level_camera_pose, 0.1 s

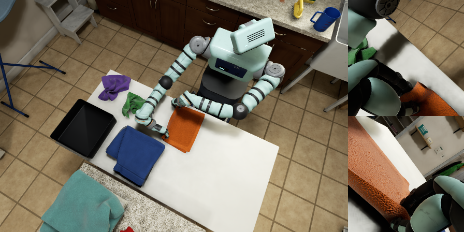R -40 1185 346, 26 93 -25, 84 -35 -42, 9, tips 13 25 103, 18 45 105, 2 48 105. L 40 1181 541, 19 98 -10, 87 -21 -44, 8, tips 12 -28 104, 18 -47 106, 4 -50 106. Base. Camera 2014, 1 93 37, 100 -1 0
R490796337526593475584465458009t500500500i500500500m500500500 L510795385519598490587479456008t500500500i500500500m500500500 B500500500

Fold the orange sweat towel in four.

R489796337526593475584465458053t499479500i499529499m502524499 L510795386519598490587479456049t501523500i498474498m499482499
